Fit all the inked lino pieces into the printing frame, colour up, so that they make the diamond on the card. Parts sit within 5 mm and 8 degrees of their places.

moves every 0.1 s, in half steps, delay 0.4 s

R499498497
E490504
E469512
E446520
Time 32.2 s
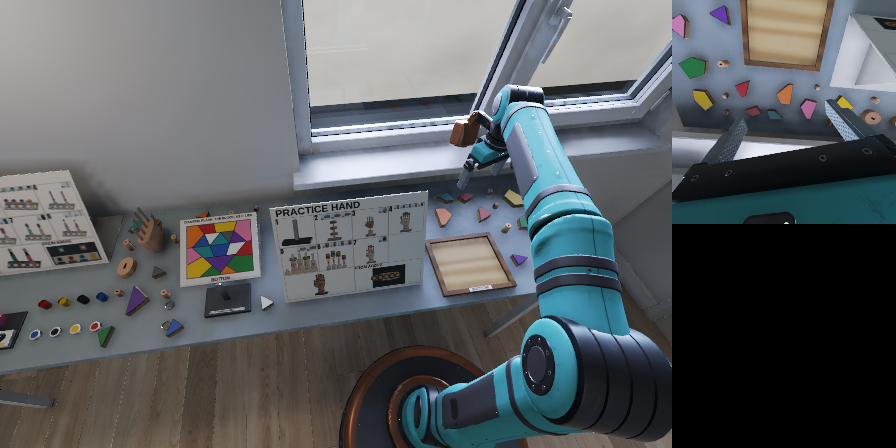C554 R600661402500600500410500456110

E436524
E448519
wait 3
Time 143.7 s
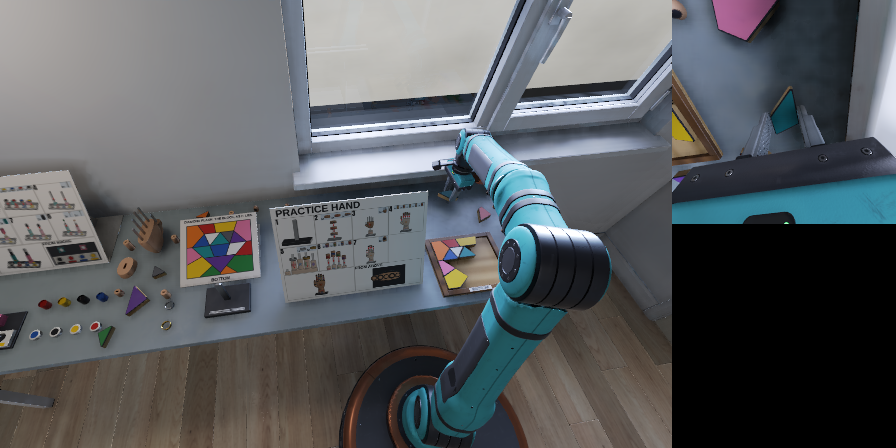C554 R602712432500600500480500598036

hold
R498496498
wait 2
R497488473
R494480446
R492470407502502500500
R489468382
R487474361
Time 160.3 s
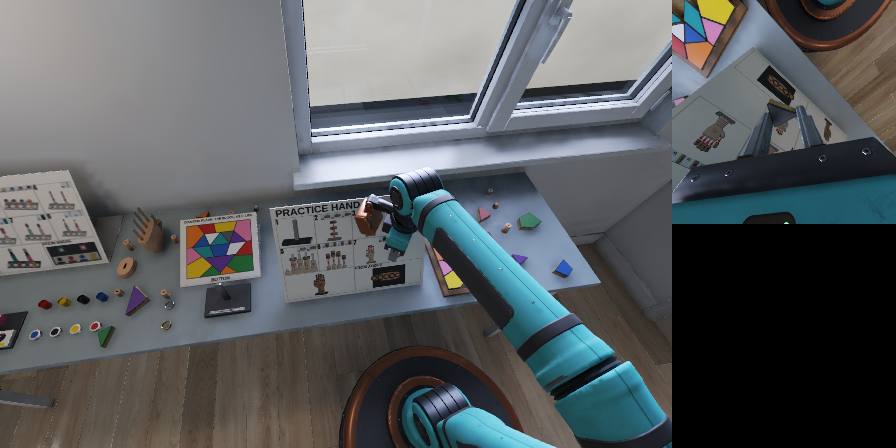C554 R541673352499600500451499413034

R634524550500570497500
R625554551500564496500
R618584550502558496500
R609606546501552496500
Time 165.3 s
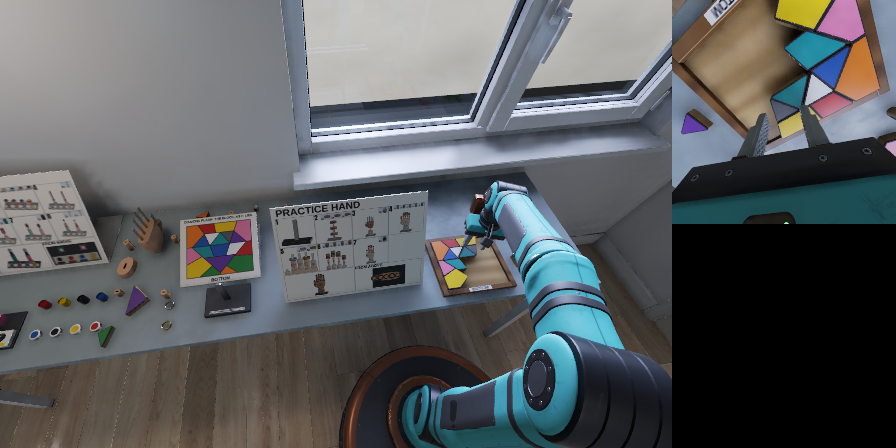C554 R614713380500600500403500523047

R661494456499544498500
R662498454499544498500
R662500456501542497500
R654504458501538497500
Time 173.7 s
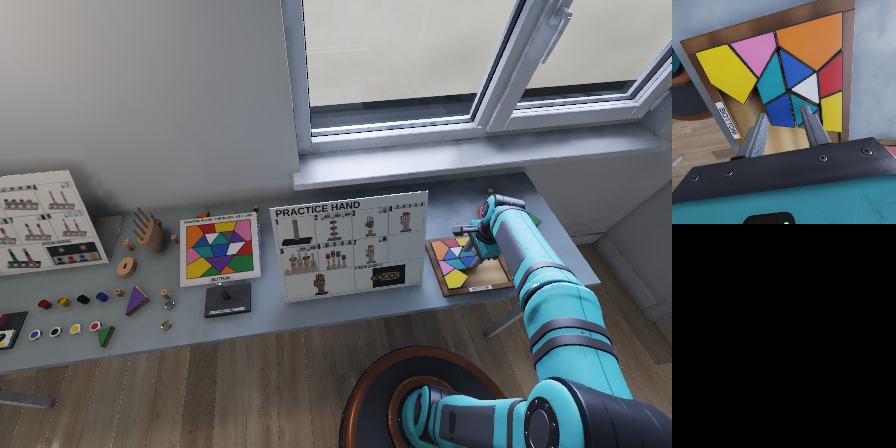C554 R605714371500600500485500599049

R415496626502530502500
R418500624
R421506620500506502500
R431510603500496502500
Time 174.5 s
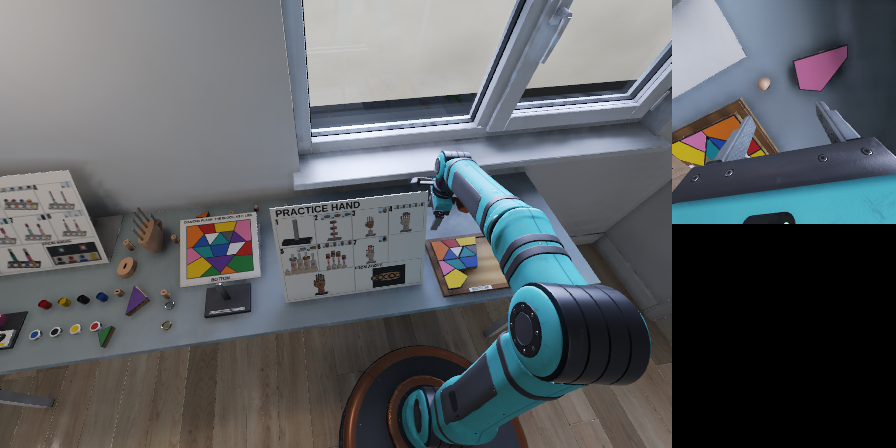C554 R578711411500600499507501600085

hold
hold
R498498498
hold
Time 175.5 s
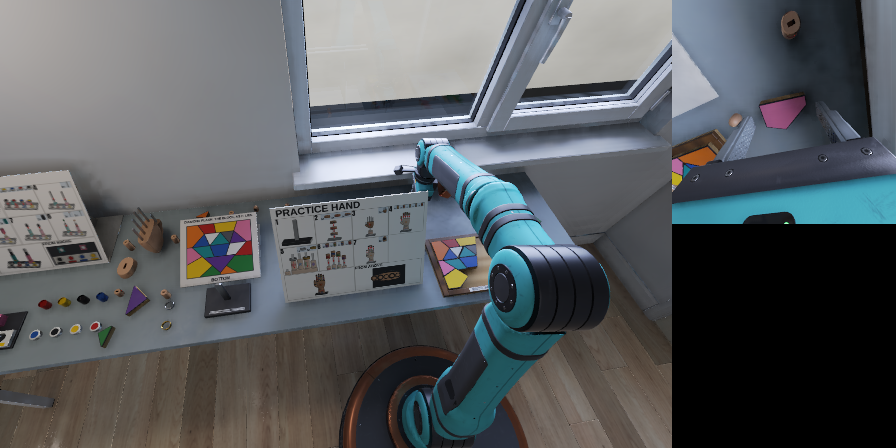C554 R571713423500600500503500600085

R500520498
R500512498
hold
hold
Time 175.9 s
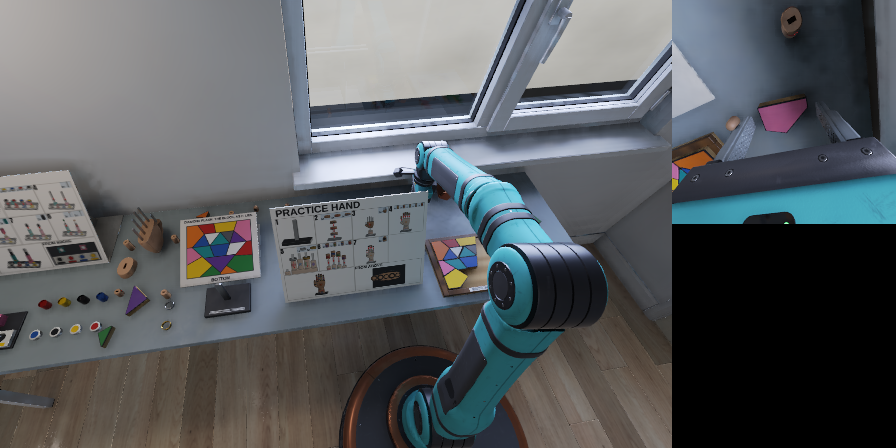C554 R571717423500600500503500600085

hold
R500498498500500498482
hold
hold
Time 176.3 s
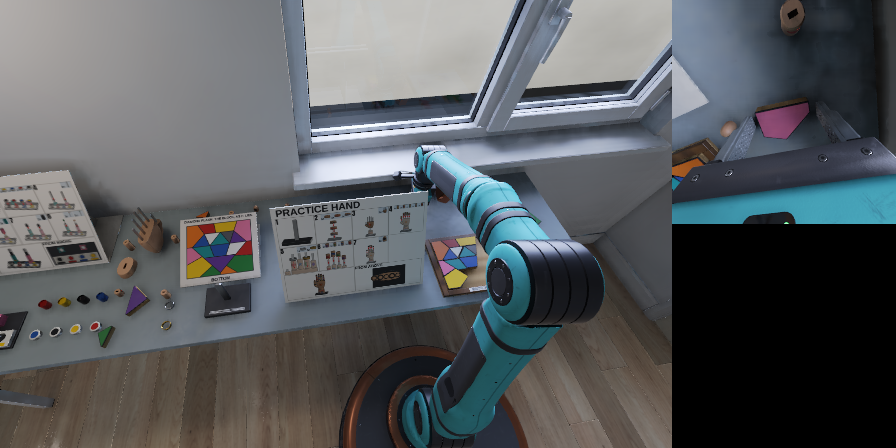C554 R571720423500600500503500600085

hold
R498492498
R498482498
R500466498
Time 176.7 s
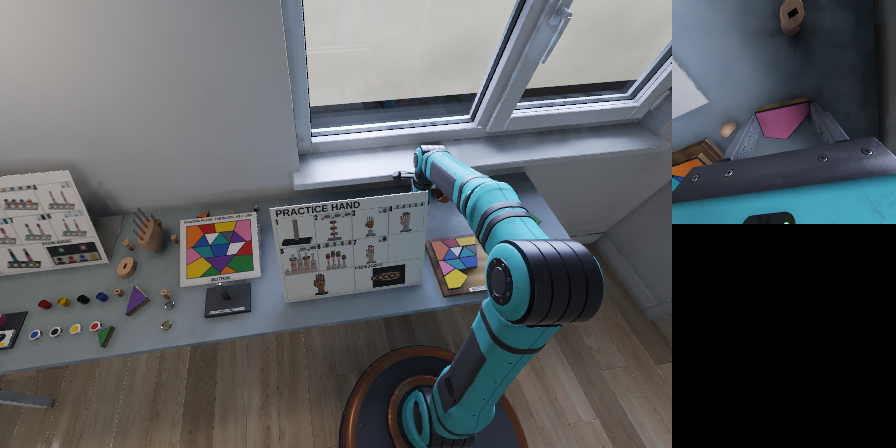C554 R571720423500600500503500600070

R500450498
R500450498
hold
R500484496
hold
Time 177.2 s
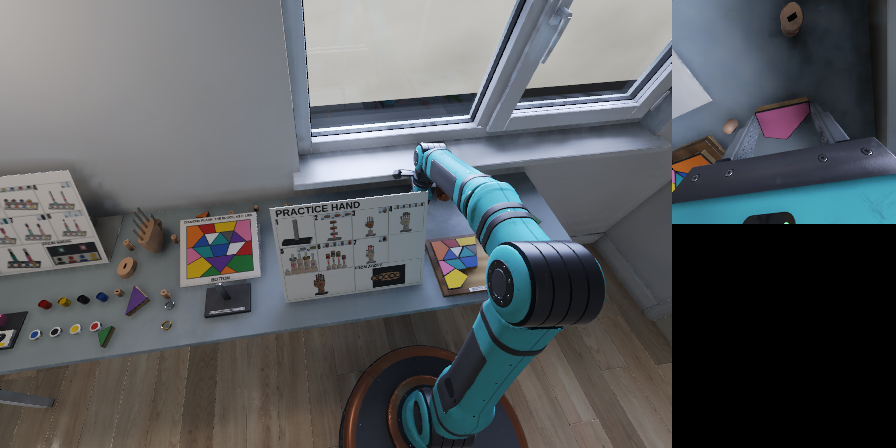C554 R571717423500600500503500600070

R500496498
hold
R504494496500490500500
R514490488500476500500
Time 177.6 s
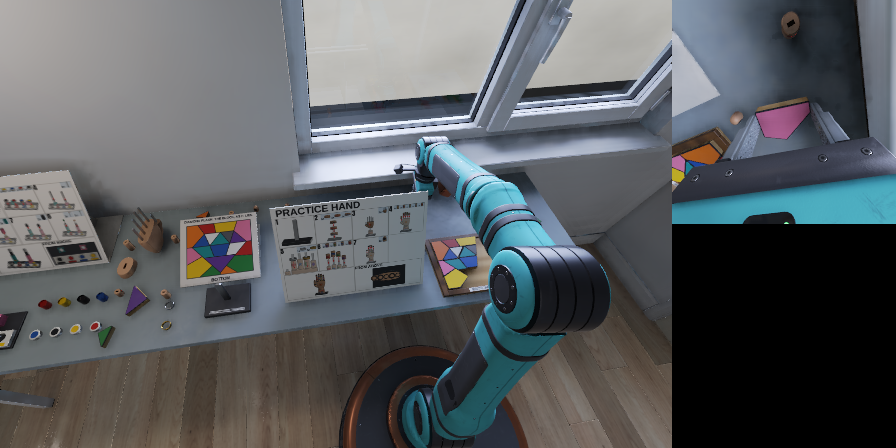C554 R571712423500600500503500600070

R526484479500454500500
R536480471500434500500
R545478466500418500500
R553476459500408500500
R554476457500402500500
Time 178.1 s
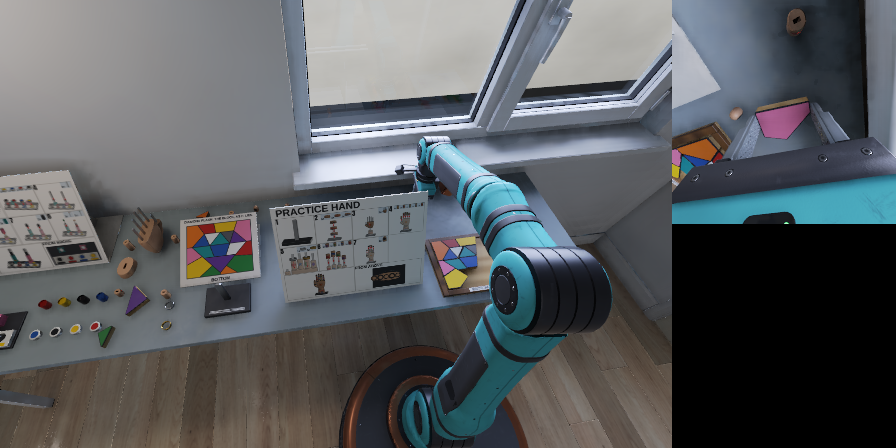C554 R572711422500600500495500600070

R557482456501400498500
R556488456501398498500
R556494457500398500500
R557496456500398500500
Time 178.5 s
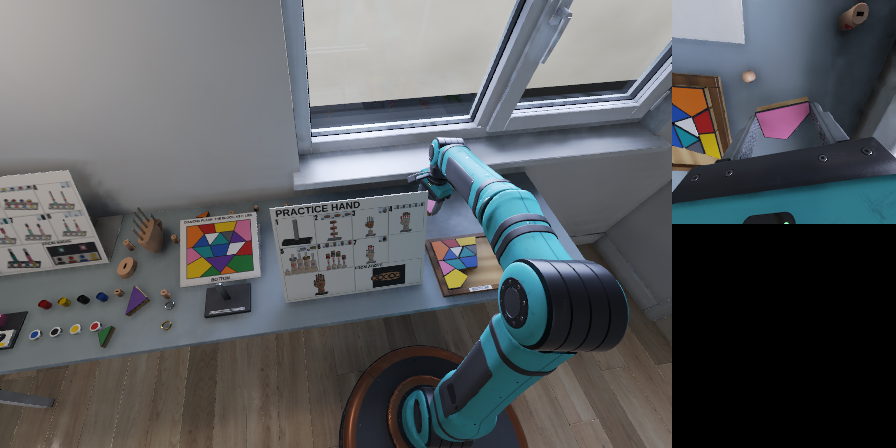C554 R581708416500600500444500583070

R558496457500398500500
R558496456500398500500
R558496456500398498500
R557496456500398498500
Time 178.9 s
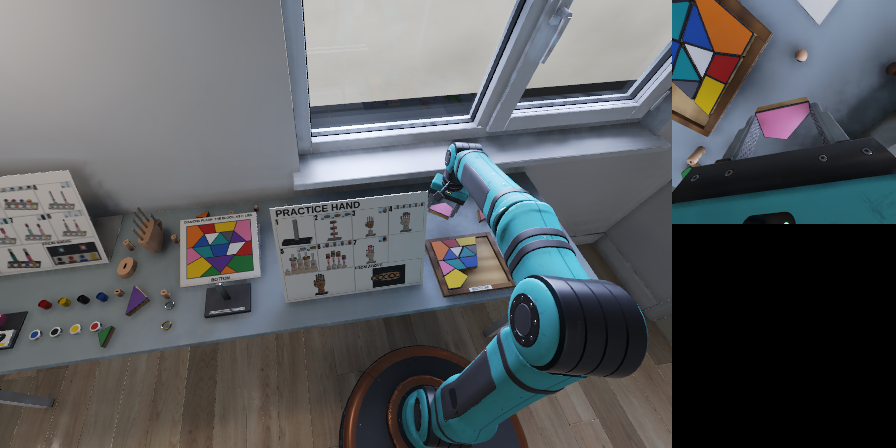C554 R589706410500600500410500543070

R558498456500398498500
R557498456500398500500
R558498456498398499500
R558500455498398499500
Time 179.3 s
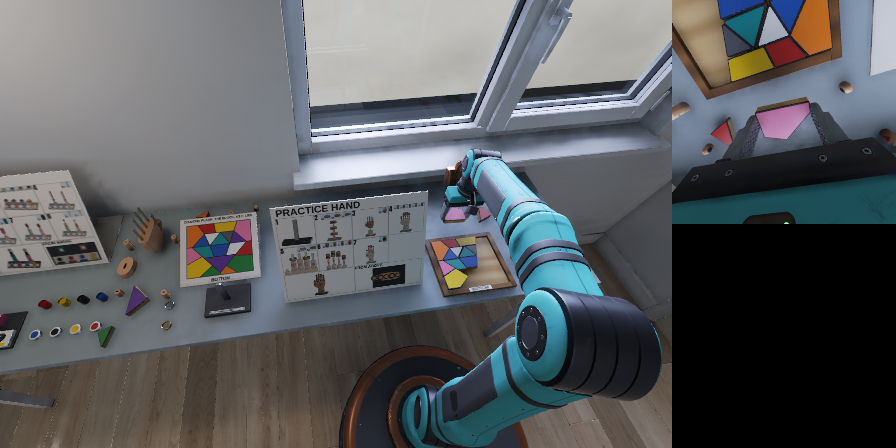C554 R599706403500600500401500485070

R559506455498398499500
R557510456500400500500
R554512459500404500500
R548514462499412498500
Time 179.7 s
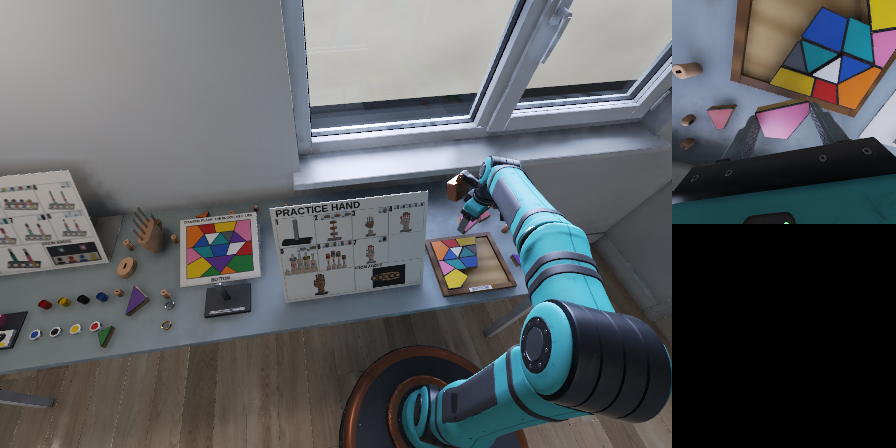C554 R611706395500600500432500426070

R542516468499426498500
R532518474500442498500
R523516481500460500500
R514512486500474500500
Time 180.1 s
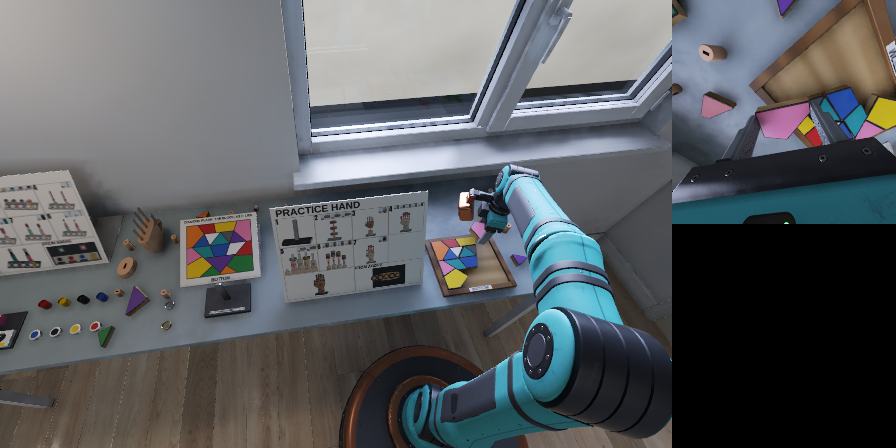C554 R619708389499600500477500403070

R507506493
hold
hold
hold
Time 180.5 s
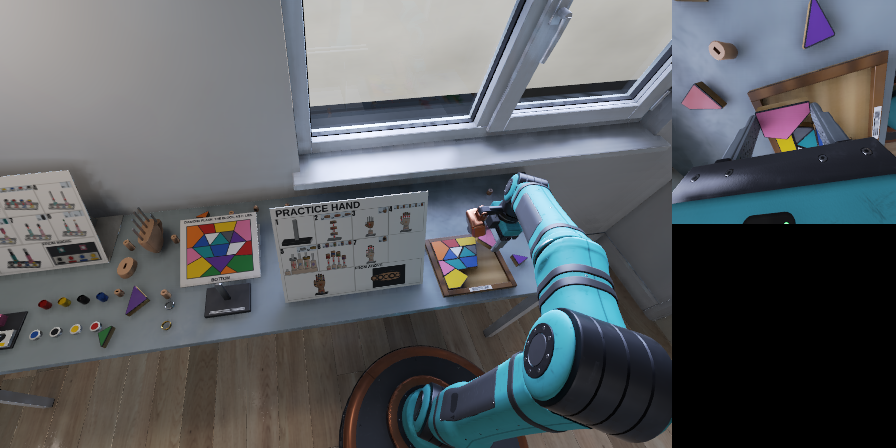C554 R625712384500600500512500401070

R500500498
R501504496
R501510496
R501514496500498500500
R500516498
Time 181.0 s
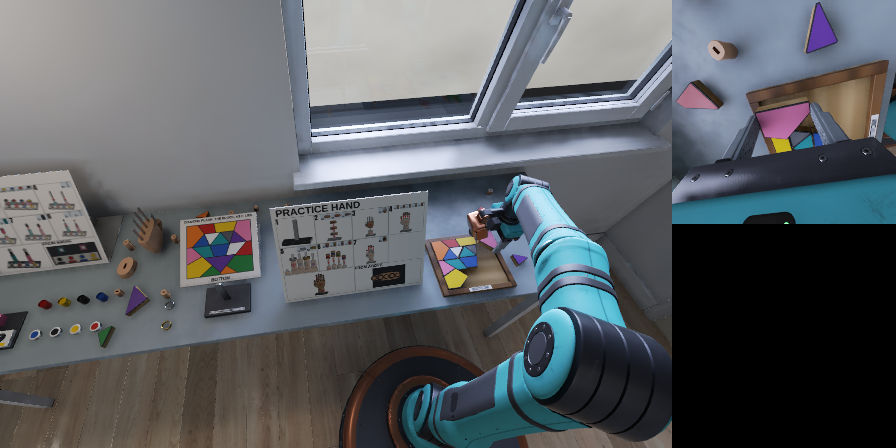C554 R625713384500600500514500401070

R498518498
R498518500
R498518500
hold
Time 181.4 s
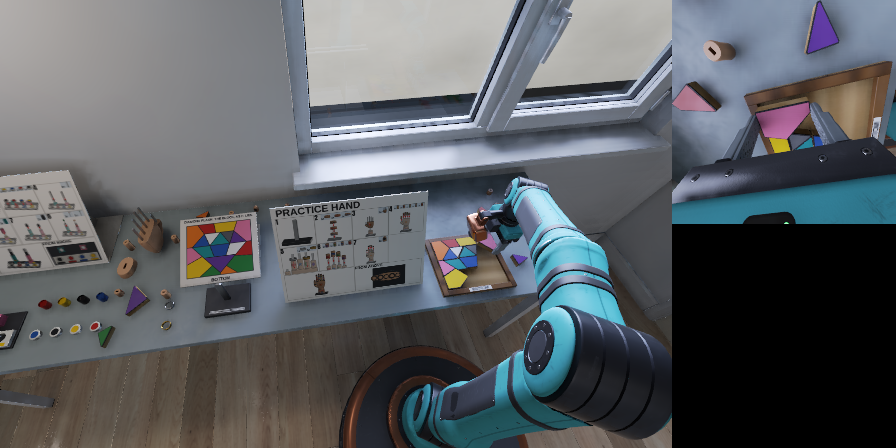C554 R625715384500600500514500401070

hold
R498498498
hold
hold
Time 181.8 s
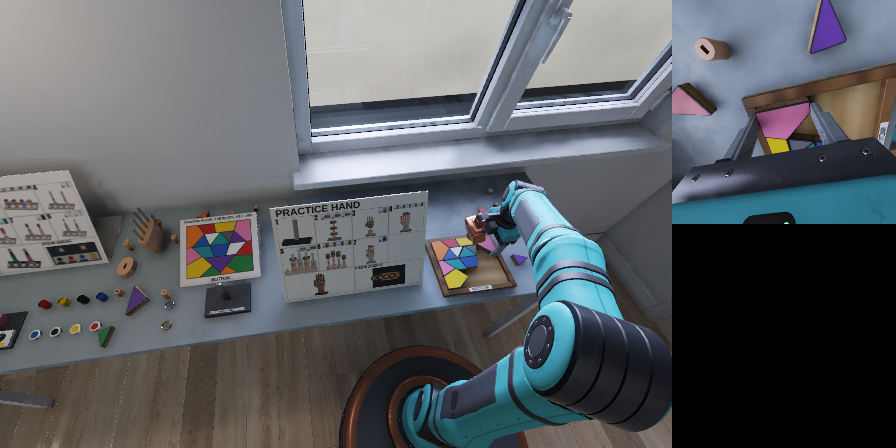C554 R625718384500600500514500401070

R498498498500500500514
R498498498500500500509
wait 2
R500488498
R500474498
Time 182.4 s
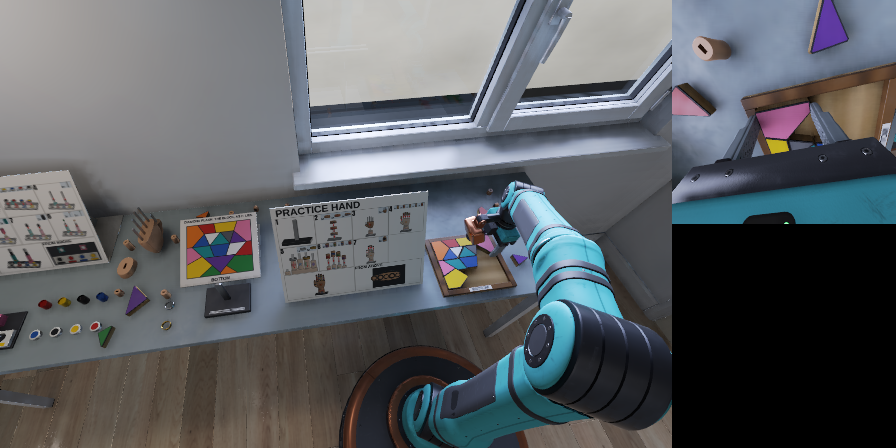C554 R625718384500600500514500401083

R500468498
R498476498
hold
hold
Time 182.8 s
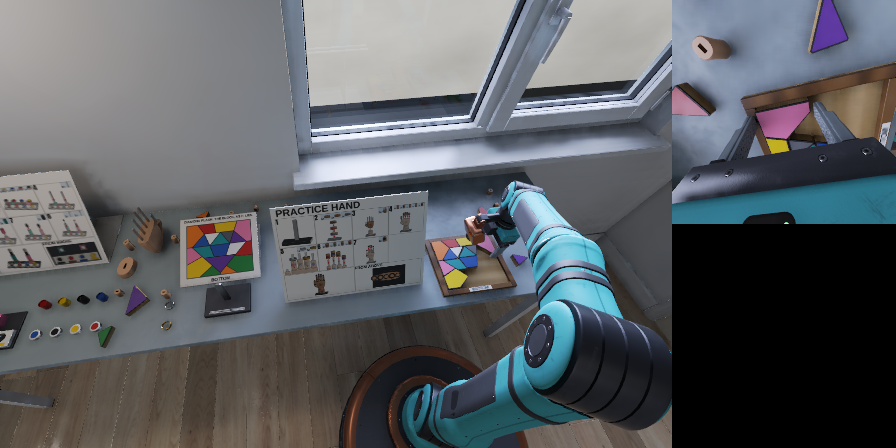C554 R625718384500600500514500401079

R500496498
hold
hold
R518492486500510500500
R540488474500520500470
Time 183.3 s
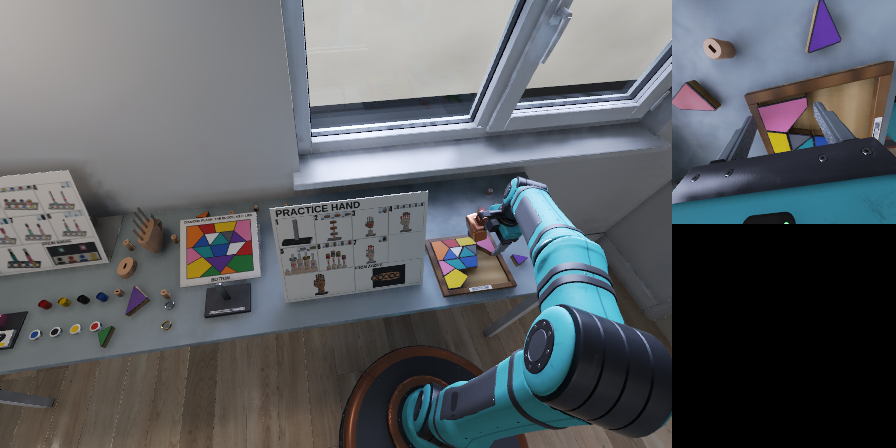C554 R625714384500600500514500401079

R569486455500534500500
R584488444500542500500
R585494442500544498500
R577498449500540498500
R557502461500530498500
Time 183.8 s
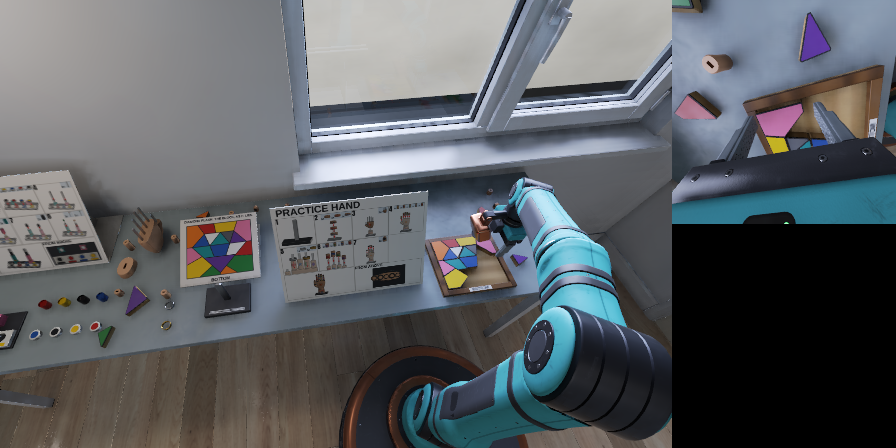C554 R629714382500600500508500400069

R540502472500522500500
R521500484
hold
hold
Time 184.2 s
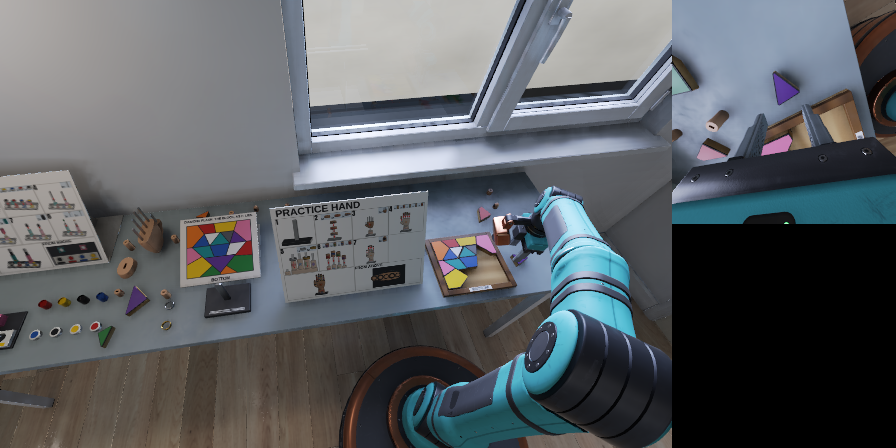C554 R643713373500600500484500401049

R500498498
hold
R500500498
R500510498
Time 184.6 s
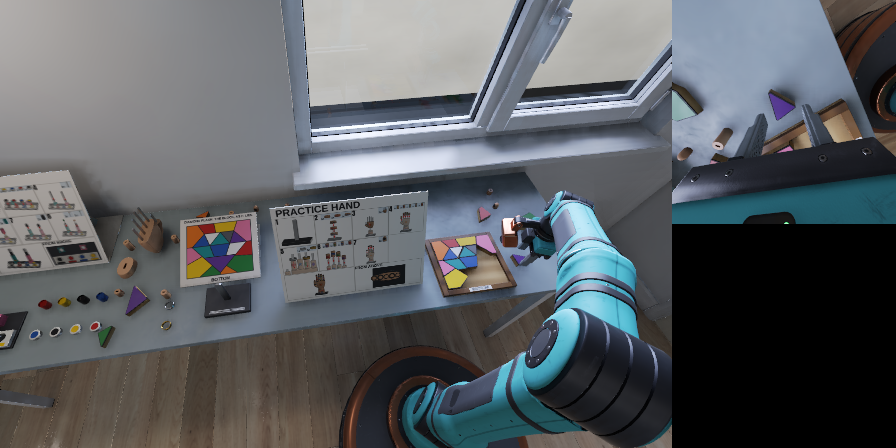C554 R647713371500600500477500403049

R500522498
R500528498
R499526496
R499518496
R500510498
hold
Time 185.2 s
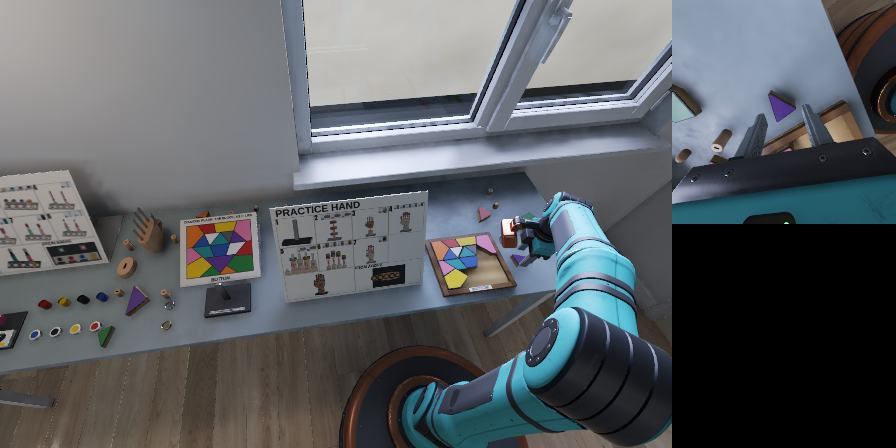C554 R647716371500600500477500403049

R500500498
R500498498500500500482
hold
hold
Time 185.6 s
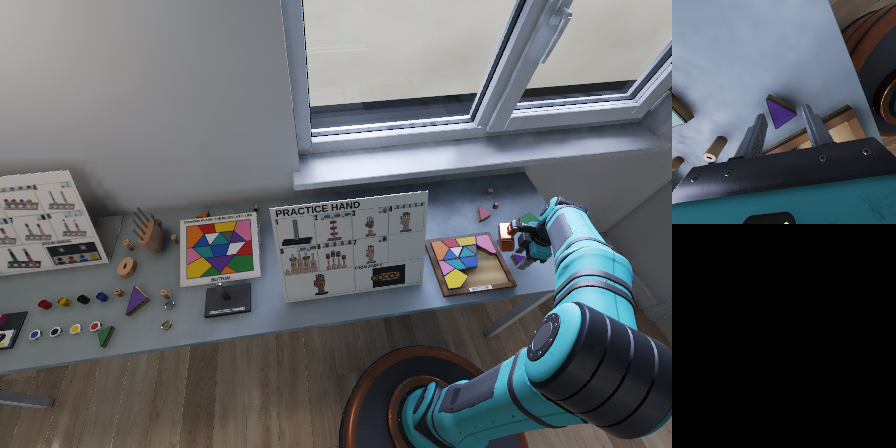C554 R647719370500600500477500403049

hold
R500496498
R500488498
R500476498
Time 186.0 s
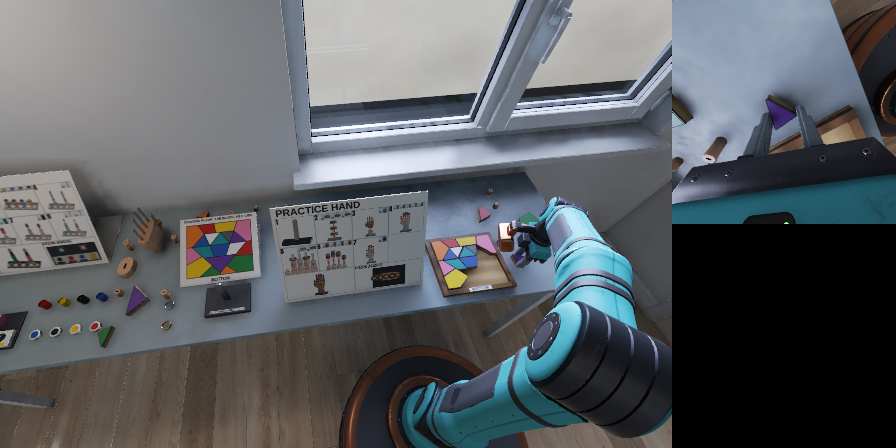C554 R647719371500600500477500403034

R500458498
R500448498
R500458498
R499476496
hold
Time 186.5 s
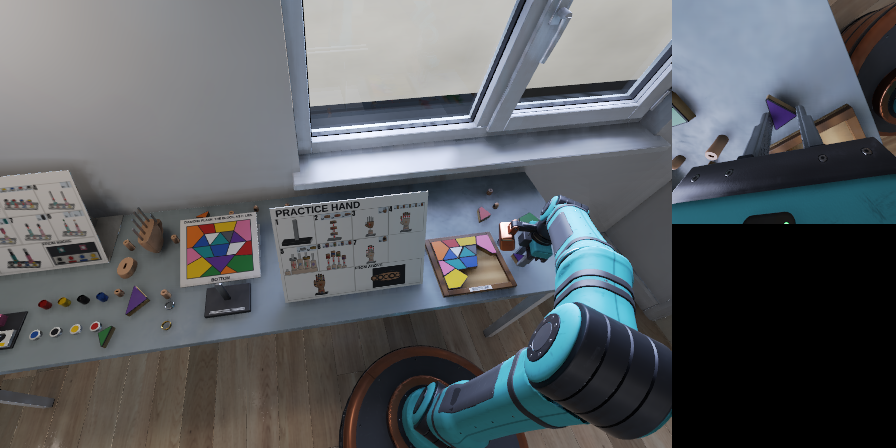C554 R647717371500600500477500403034

hold
hold
R480492503502508500500
R461484507502516500500
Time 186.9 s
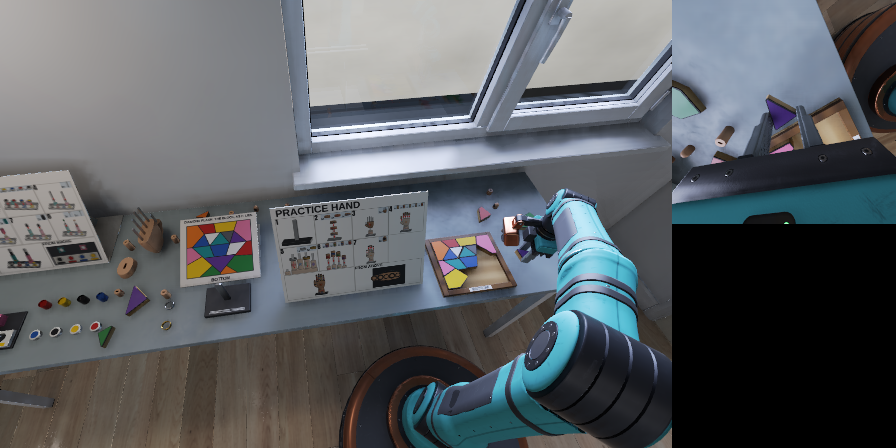C554 R647711371500600500477500403034

R433478513500528500500
R415476515500536500500
R401486518500540500500
R398496518502542499500
R408510516500538500500
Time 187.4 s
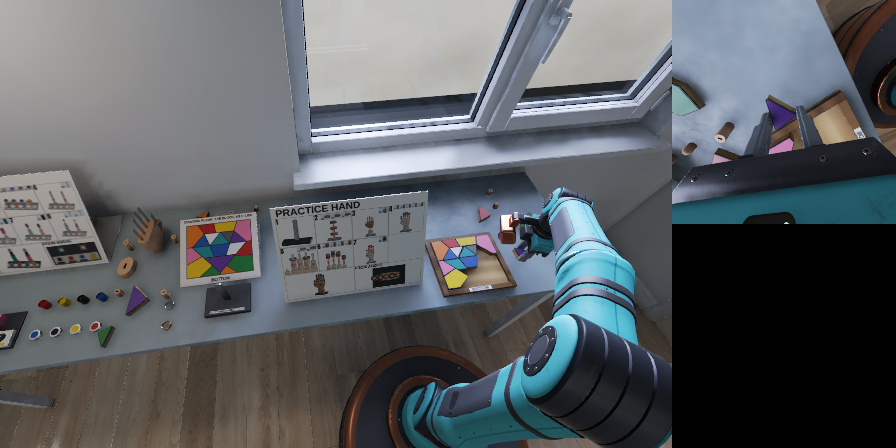C554 R642710372500600500469500405034

R423518514501532502500
R442518510501522502500
R460514505501514502500
R477508502
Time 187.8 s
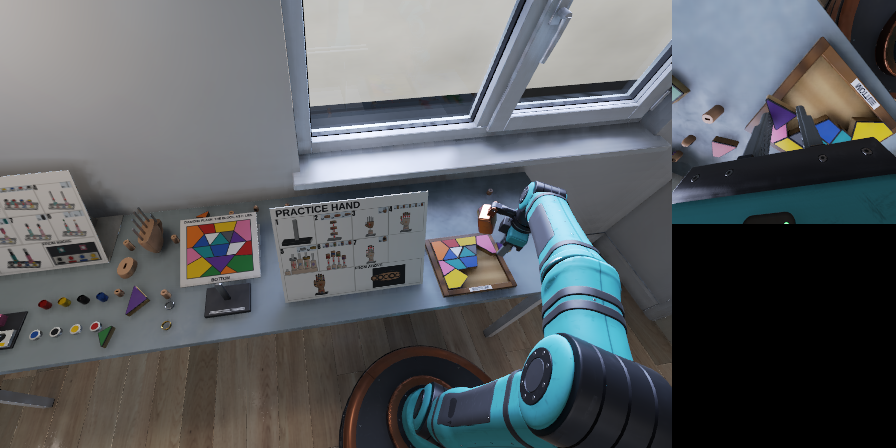C554 R627708375501600500450500413034

R490502500500504500500
hold
hold
hold
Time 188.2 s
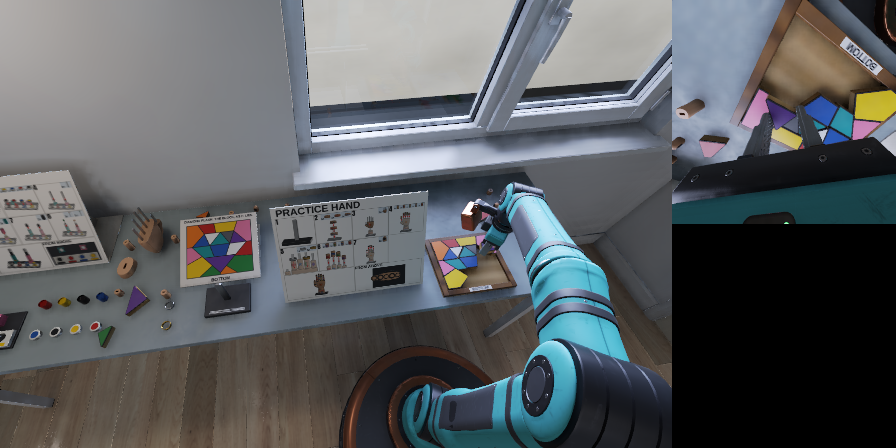C554 R618711377500600500439500421034

R500502497
R500506497
R500512497
R499514498
R499516498
